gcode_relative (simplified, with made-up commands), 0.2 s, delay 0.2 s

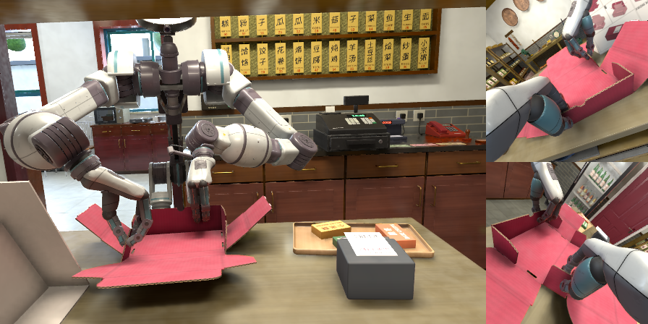R 833 -118 76, 12 0 -99, 0 100 0, 0, tips 24 46 153, 35 65 155, 6 63 152. L 653 52 47, 11 -1 -99, -99 5 -11, 0, tips 21 -49 153, 29 -66 154, 5 -67 152. Base. Camera 1620 2 386, -96 18 -19, 19 98 -4

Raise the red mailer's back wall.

T1 G91 G1 X-14.0 Y2.1 Z-4.1 A-0.1 B-3.6 C0.2 S0.5
T1 M100 (index) -0.2 -1.0 -1.2
